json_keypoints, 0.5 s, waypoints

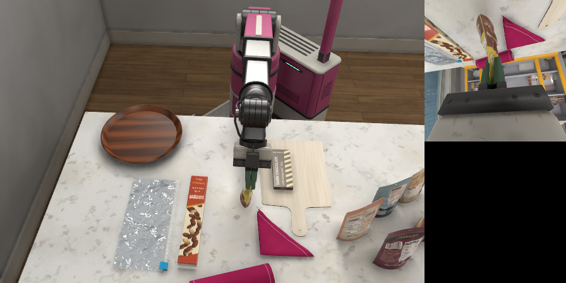R 638 643 119, 38 37 -85, -69 72 0, 2. Camera 1140 1069 986, -44 -51 -74, -75 66 -1
{"arm": {"points": [592.4, 598.5, 220.7, 646.0, 634.9, 119.1, 630.8, 650.7, 119.1]}}

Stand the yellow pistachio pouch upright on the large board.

{"arm": {"points": [395.2, 600.8, 220.7, 447.8, 638.8, 119.2, 433.6, 652.9, 119.1]}}
